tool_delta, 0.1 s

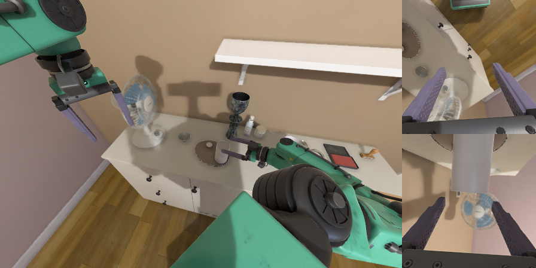R 131 504 403, -80 28 54, -56 0 -83, 80. L -229 241 247, 0 100 0, -76 0 -65, 80. Camera 1478, 0 73 69, 100 0 0

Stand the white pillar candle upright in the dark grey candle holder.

R508500510500500500500 L500500500500500500500
